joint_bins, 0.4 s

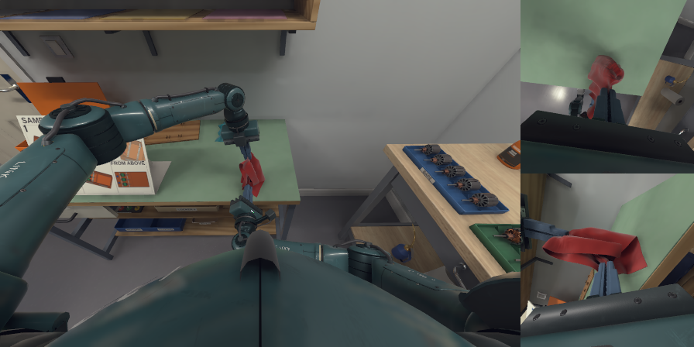R joints 30 5 -85 79 -57 -77 153, 491 44 65, 100 0 -7, -6 -62 -78, 2. L joints 85 15 -93 64 94 -78 48, 563 45 166, 0 -16 -99, 0 -99 16, 2. Torso joints 470. Base. Head 0 48. Camera 108 0 576, 67 0 -74, 0 -100 0

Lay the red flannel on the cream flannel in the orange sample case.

136 131 120 141 137 117 81 0 128 128 128 128 128 128 128 0 128 128 128 128 128 128
